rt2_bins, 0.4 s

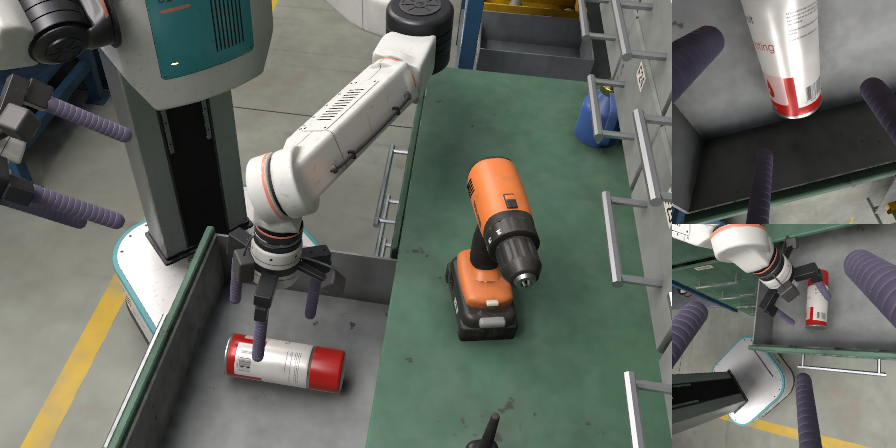R 583 -331 418, 26 73 -63, 96 -15 23, 116. L 622 -173 108, 3 -19 -98, 73 -66 15, 116. Camera 1169 -429 919, -58 40 -71, 56 83 0

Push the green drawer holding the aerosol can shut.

0 128 128 128 128 128 128 0 89 90 171 109 124 162 0
